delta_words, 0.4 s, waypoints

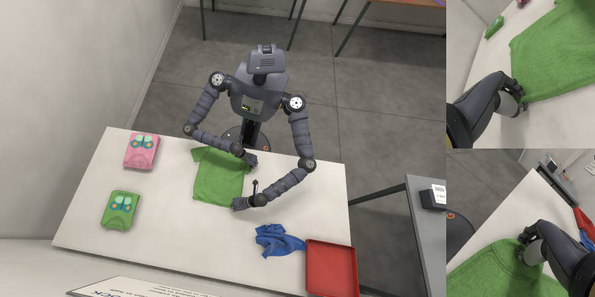R 185 1283 492, 0 100 0, 98 0 -17, 9, tips 16 37 122, 21 60 124, 4 63 124, -12 61 121, -28 63 110. L 99 1283 218, 0 100 0, 100 0 0, 13, tips 16 -33 124, 21 -61 125, 4 -61 125, -12 -61 122, -27 -63 109. Base. Camera 1298, 0 91 42, 100 -1 0

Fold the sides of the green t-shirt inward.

R left 4 tipaway 0 close 4t500502500i500498500m500497500r500497500l500497500 L left 1 down 3 tipaway 0 close 13t501488497i500504499m500501499r500504500l500504500 B500500500
